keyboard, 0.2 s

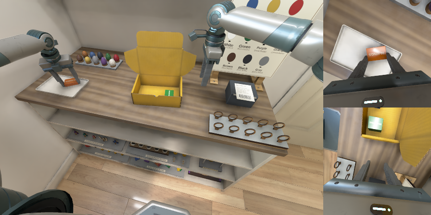R 194 405 536, 0 100 0, 9 0 100, 53. L -516 510 643, -6 98 16, 94 0 34, 69. Base. Head 13 48. Camera 530, 0 75 66, 100 0 0

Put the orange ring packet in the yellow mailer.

L> r17 x2
